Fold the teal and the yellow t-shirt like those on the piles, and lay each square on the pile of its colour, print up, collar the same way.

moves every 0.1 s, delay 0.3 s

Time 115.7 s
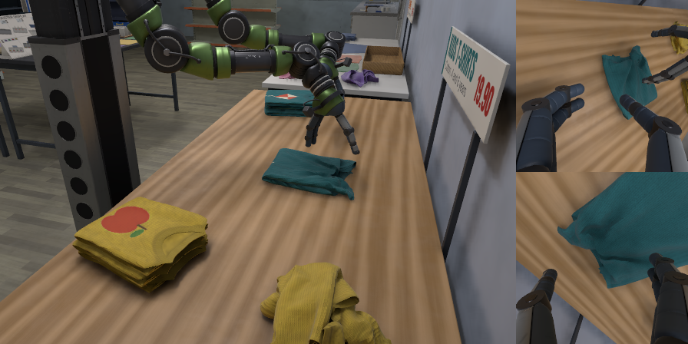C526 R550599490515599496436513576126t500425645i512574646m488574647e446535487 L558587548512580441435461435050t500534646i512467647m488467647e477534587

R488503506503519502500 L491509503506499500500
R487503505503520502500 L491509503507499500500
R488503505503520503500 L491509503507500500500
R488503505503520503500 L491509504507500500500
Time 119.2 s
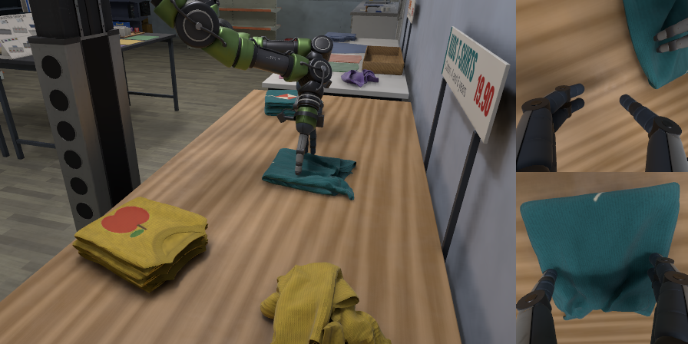C526 R534614498500600499530501595126t500425645i512574646m488574647e463522494 L541603555504596474430484430050t500534646i512467647m488467647e466540583

R492500502
R489500503
R487500503
R487500503
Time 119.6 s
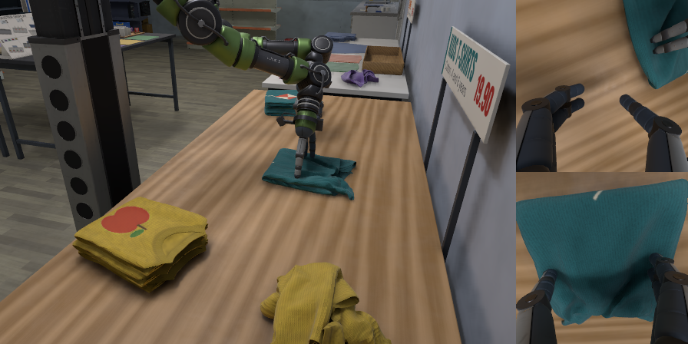C526 R533616498500600499530501595126t500425645i512574646m488574647e463522494 L541603555504596474430484430050t500534646i512467647m488467647e465540583

R487500503
R487500504
R488501503
R491500503
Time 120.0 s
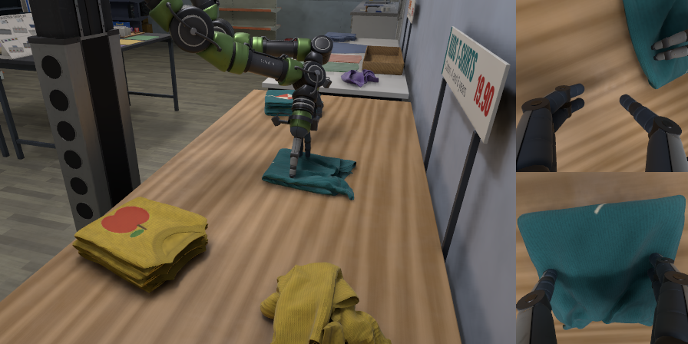C526 R529616499500600499530501595126t500425645i512574646m488574647e458526494 L541603555504596474430484430050t500534646i512467647m488467647e466540583

R494500501
hold
hold
hold
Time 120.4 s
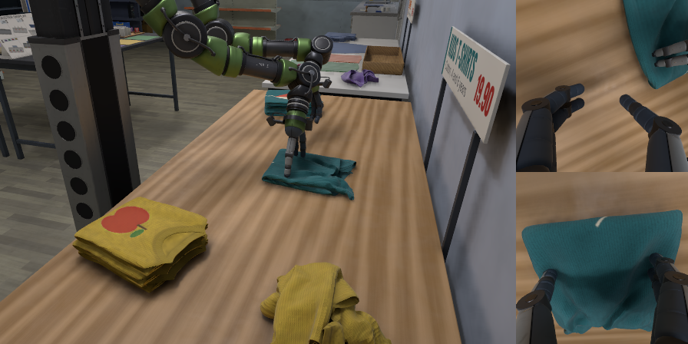C526 R526616500500600499530501595126t500425645i512574646m488574647e454529494 L541603555504596474430484430050t500534646i512467647m488467647e466540583

R498501499
R498502499
R499503499
R499502500
R497501500
R494500501
